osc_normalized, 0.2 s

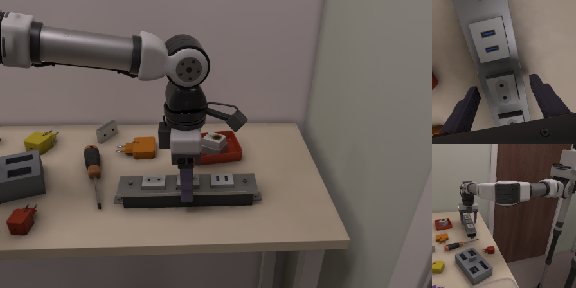R 741 -67 40, 0 1 -100, -94 -35 0, 68. Base. Camera 208 -280 474, 81 24 -53, 30 -95 2

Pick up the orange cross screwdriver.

[0.010, 0.057, 0.130, 0.000, 0.001, 0.122, -0.03, 0.000, 0.000, 0.000]
